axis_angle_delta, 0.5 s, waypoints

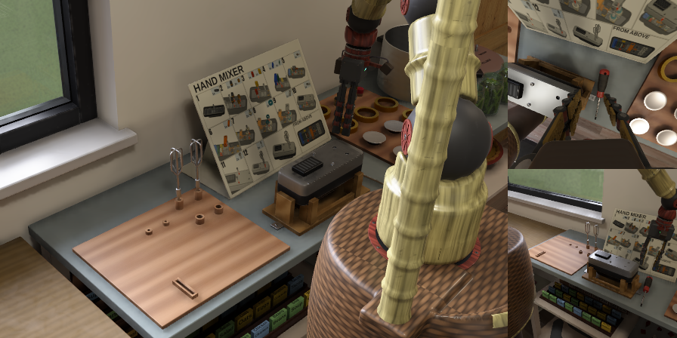R 508 -483 150, -4 14 -99, 32 -94 -15, 48. Base. Camera -334 888 1038, 53 -64 -55, -75 -66 5

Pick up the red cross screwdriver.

position: 1.3 -2.6 -4.9; rotation: 0.08 0.06 -1.00 10.9
base: 0.0 0.0 0.0
